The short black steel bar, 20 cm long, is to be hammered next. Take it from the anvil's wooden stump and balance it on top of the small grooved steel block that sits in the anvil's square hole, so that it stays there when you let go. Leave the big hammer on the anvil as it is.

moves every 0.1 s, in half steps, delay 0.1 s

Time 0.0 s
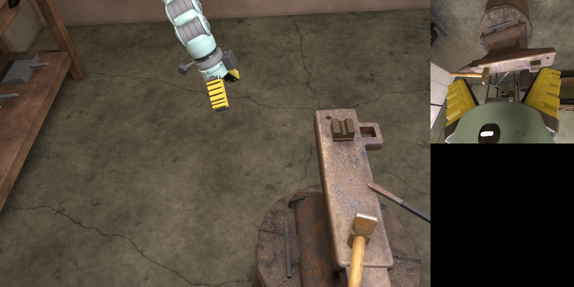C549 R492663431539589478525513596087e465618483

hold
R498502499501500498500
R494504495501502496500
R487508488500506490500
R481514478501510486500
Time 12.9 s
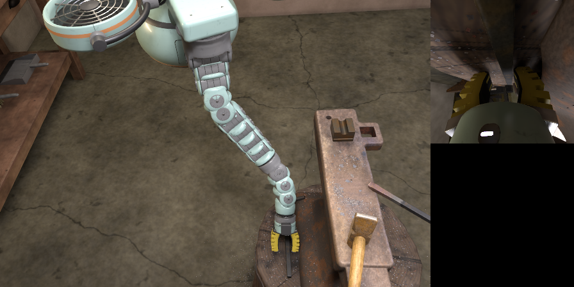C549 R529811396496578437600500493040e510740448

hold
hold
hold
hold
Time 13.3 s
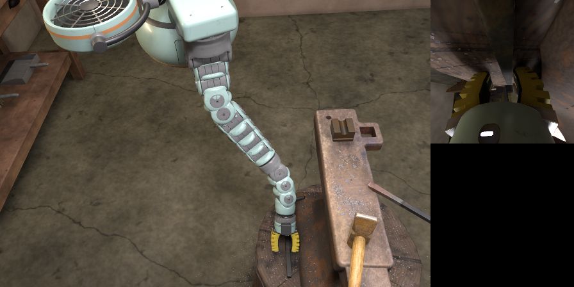C549 R529811396496578437600500493033e510740447

hold
hold
hold
hold
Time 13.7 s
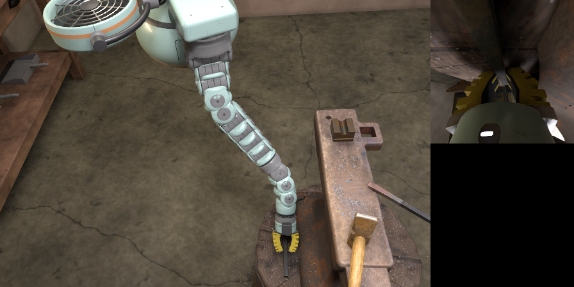C549 R529810396496578437600500493013e510740448

hold
hold
R496504499
hold
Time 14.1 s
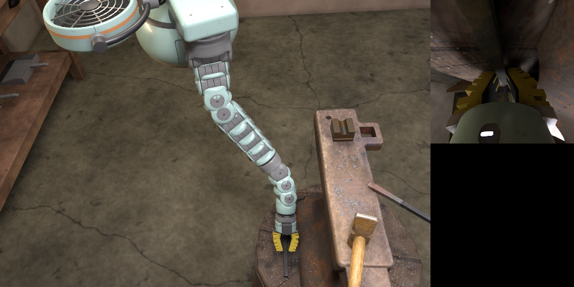C549 R529810396496578437600500493012e510740448

hold
R496502499
R496496499e498494499
R496488499e498484496
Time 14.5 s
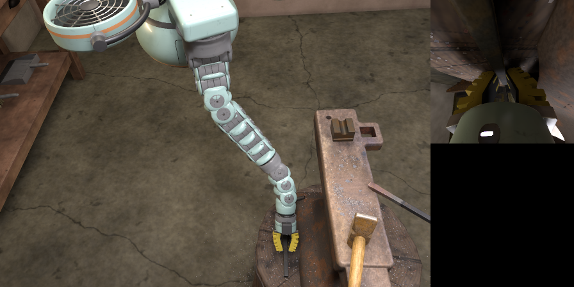C549 R529810396496578437600500493012e510740448

R497474498e500472497
R502462497e500462500
R506450499e500456507
R502444501e498456519
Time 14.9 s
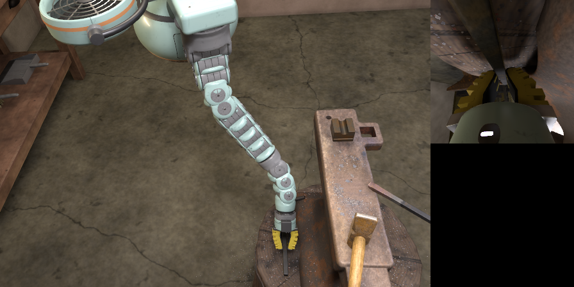C549 R529803396496578437600500493011e510733448

R499444502e500456517
R498454499e498458506
R501462498e499462502
R501464498e500464500
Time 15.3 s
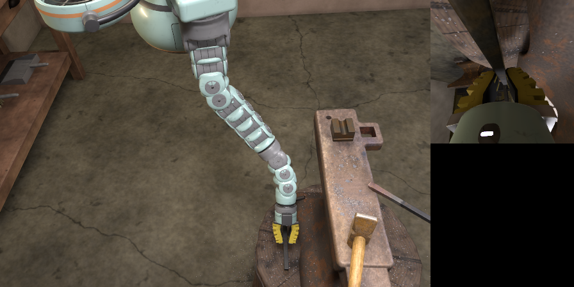C549 R529793396496578437600500493011e510724450

R502460501e500460500
R501454498e500456500
R501460498e502460501
R502460501e500460500
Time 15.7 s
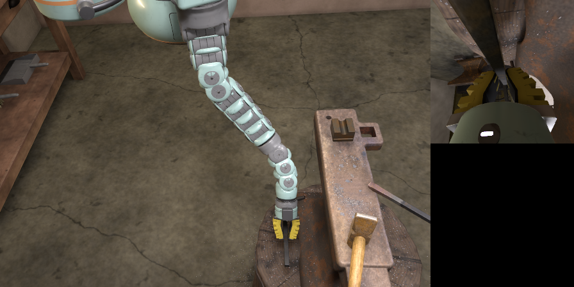C549 R529785396495578438600500493011e510716450

R504452498e500454500
R500450497e500450500
R500452497e500452500
R500452500e500452500
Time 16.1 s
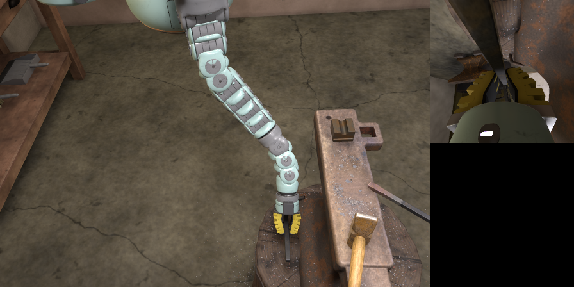C549 R529776396496578437600500493011e510706450

R501450498e500450503
R501450498e500450500
R501450498e500450500
R500450500e500450500
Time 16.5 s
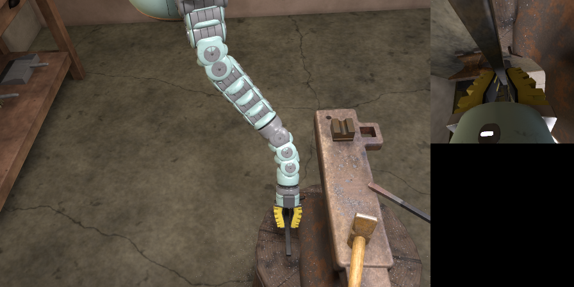C549 R529766396496578437600500493011e510696450

R500452500e499452502
R500460500e500458500
R502458501e500458500
R503452500e500452500
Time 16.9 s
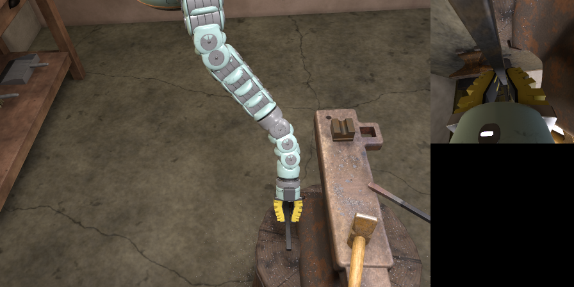C549 R529757396496578437600500493011e510687450

R500456497e500452493
R501464498e501454486
R501474498e501466488
R503484500e500478493
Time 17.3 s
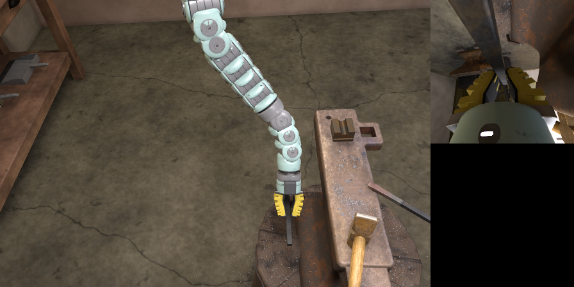C549 R529749396496578437600500493011e510680448

Re500494500
hold
R502498501
hold
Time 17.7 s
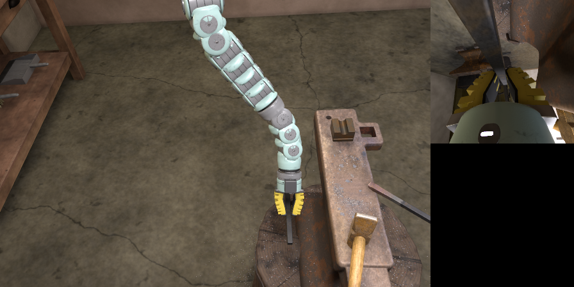C549 R529748396496578437600500493011e510678448

hold
R505492504501496498500
R507482508501492498500
R509466514500486500500
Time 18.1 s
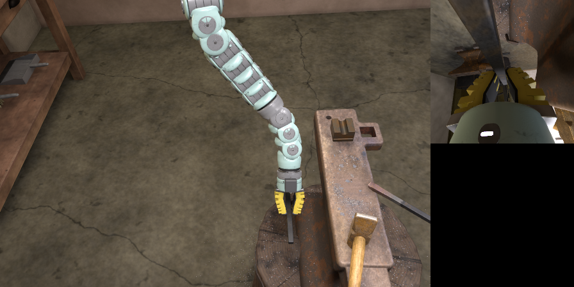C549 R529747397497578438600499495011e510678449

R513454520499482502500
R513448522499480502500
R516444522499478502500
R514442521499478502500e528458549
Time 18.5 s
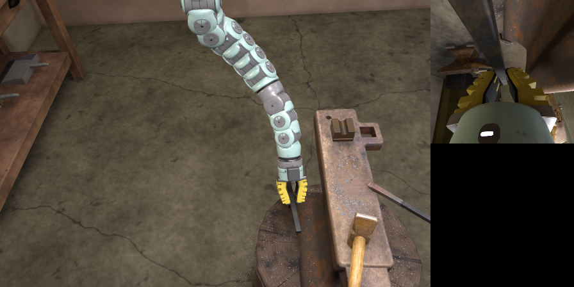C549 R532737401506578438600499509011e515672464

R514440521499478502500e517462543
R519436527497472500500e507466548
R526432535499466502500e498468549
R531434541499462502500e487476548
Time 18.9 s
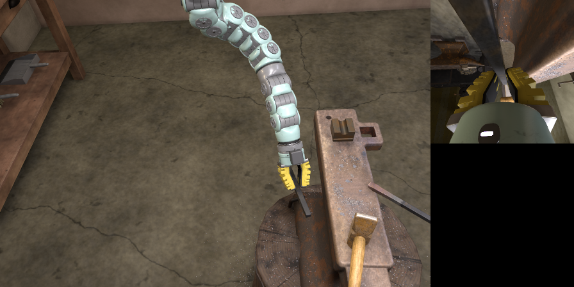C549 R535724407517578440596500527011e516665474

R537438541498458499500e476488542
R541448541498458499500e467504533
R545456544500458500500e466510525
R546462545500458500500e474506518
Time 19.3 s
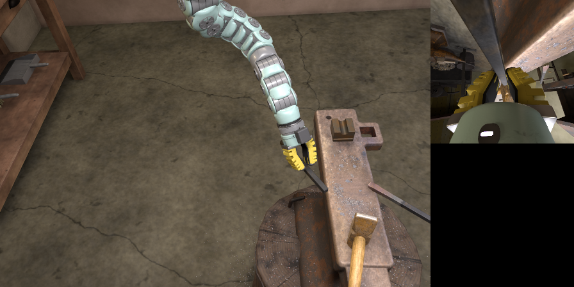C549 R540714415531578445587500549011e512663480

R545470547500458500500e482500514
R545478547500458500500
R543484545500458500500
R543488545498458499500
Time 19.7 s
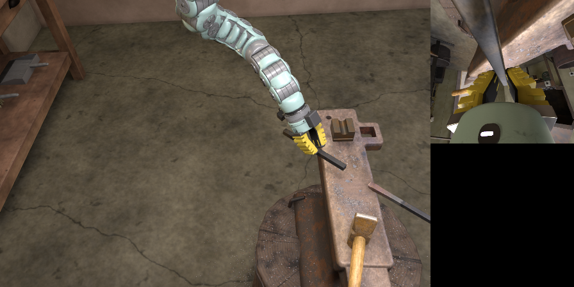C549 R548709424545578457569500572011e508664483

R542492547500458500500
R542494544500460500500
R542496544500460500500
R540498543500462500500
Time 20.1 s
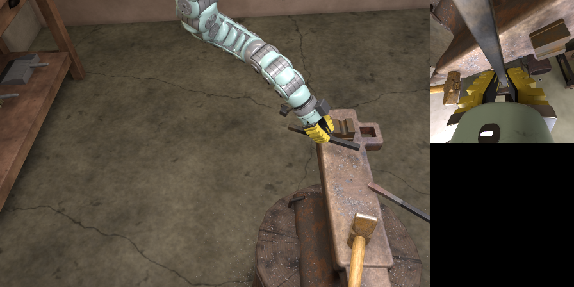C549 R558708435557578473542500591011e505667482

R537500543500462500500
R534500541500464500500
R531498536500470500500
R525496526501476498500
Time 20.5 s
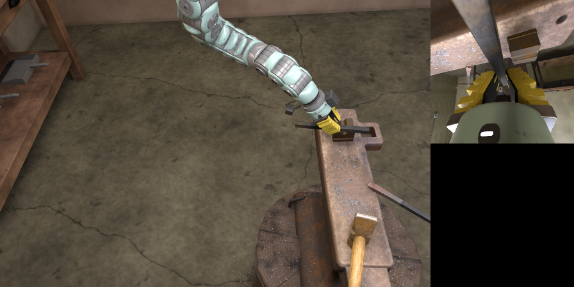C549 R565708442561578487520500598011e506668481

R520496520501480498500
R513498512500486500500
R508498509500492500500
hold
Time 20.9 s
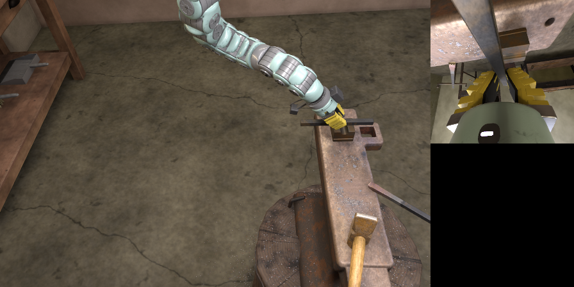C549 R569708446563578495507500600011e508668478

hold
hold
R504500501
R508502506
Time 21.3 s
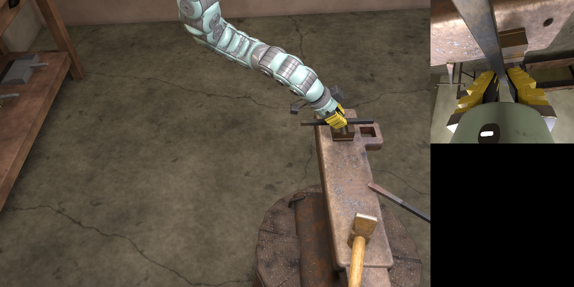C549 R569708447563578496507500600011e507668478

R514506511
R518510516
R521512518
R523512520500500500500
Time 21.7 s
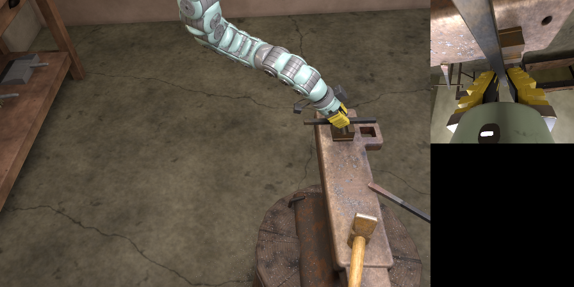C549 R572710450563578496507500600011e509669479

R520516517
R515520514
R508518503
R504516501
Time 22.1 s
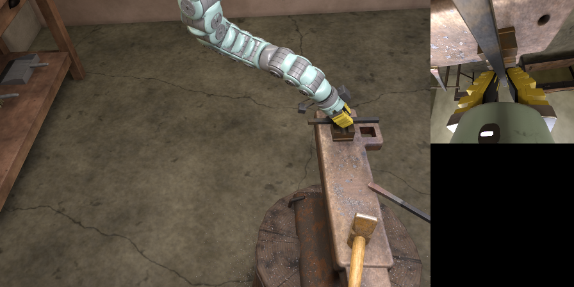C549 R576714452563578496507500600011e511669480

R502514501
R500510500
R500506497
R498506499
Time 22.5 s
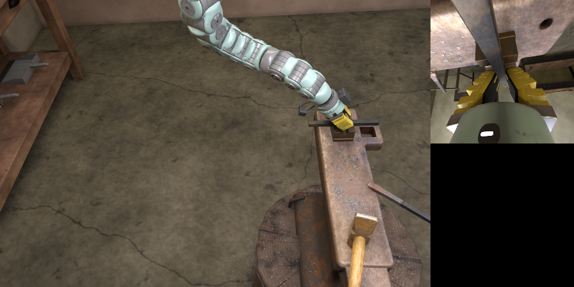C549 R576717453563578496507500600011e511671479

hold
hold
R498504499499500502526
R498500499
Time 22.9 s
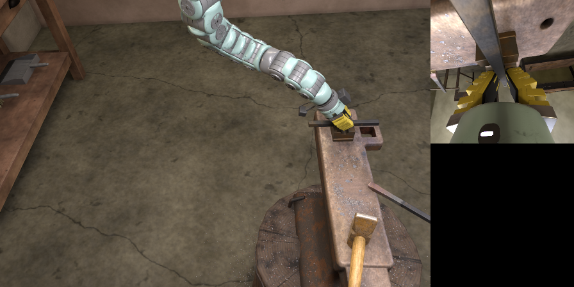C549 R576717453563578496507500600011e511671479

hold
hold
R500500500
hold
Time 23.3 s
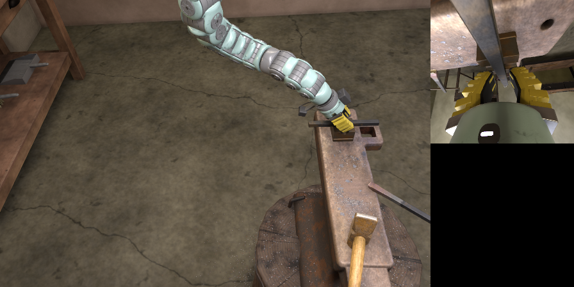C549 R576717452563578496507500600034e511671479

hold
hold
R500492500501500498540
R500484500500500497540
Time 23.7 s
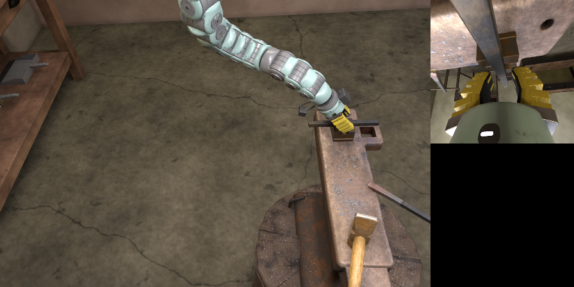C549 R576716453563578496507500600034e511670479

R497470500501498496540
R492458504499498494540
R476446505500500493540
R464442505499500492500
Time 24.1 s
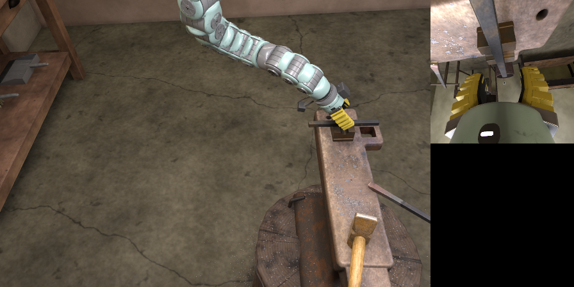C549 R574707453566575496507500600064e508668482

R455450503500500493500
R459456504499500494500e472484521
R466466505501500496500e477486518
R472474504501500496500e479490512
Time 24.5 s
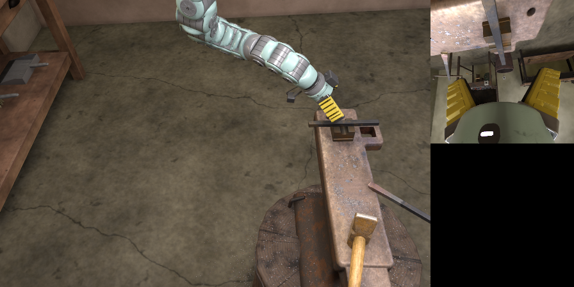C549 R566699453569572495507500600087e503665485

R482482501
R490490503
hold
R498498499
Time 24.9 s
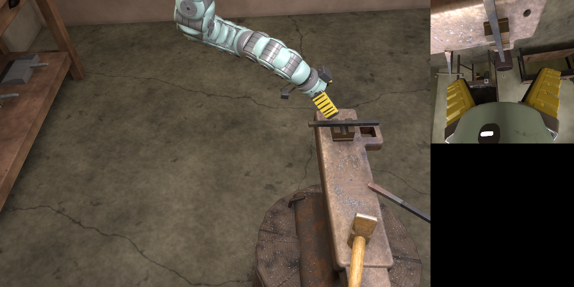C549 R562695454570571496507500600087e500664487

R500500500498500499500
hold
hold
hold
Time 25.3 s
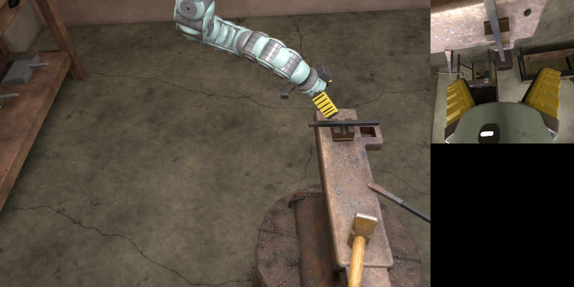C549 R562695454571571495507500600087e500664487

hold
hold
hold
hold
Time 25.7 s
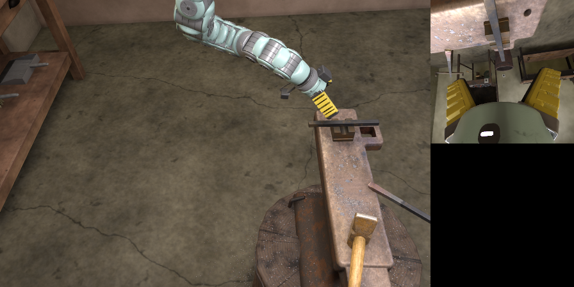C549 R562695454571571495507500600087e500664487

hold
hold
hold
hold
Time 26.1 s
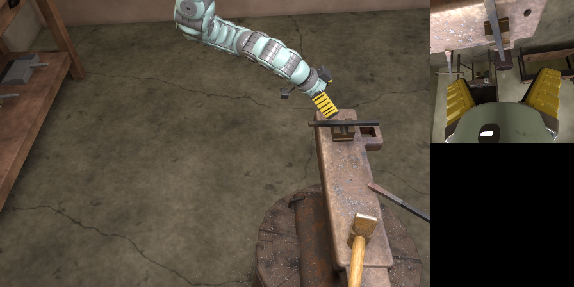C549 R562695454571571495507500600087e500664487

hold
hold
hold
hold
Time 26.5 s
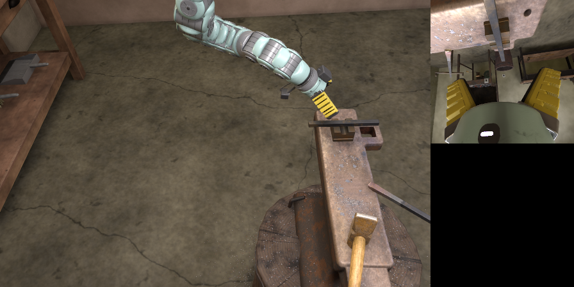C549 R562695454571571495507500600087e500664487

done
